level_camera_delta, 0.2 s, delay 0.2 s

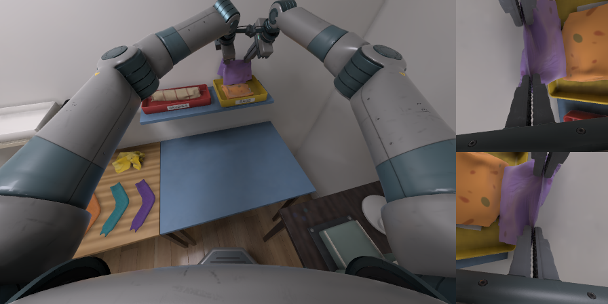R 93 307 816, -33 74 59, -19 -66 72, 4. L -5 304 790, 1 74 68, 18 66 -73, 4. Base. Head 0 52. Camera 806, 0 79 62, 100 0 0

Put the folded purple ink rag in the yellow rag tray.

R506511478496500499496 L505511478497500500502 B500500500 E500500
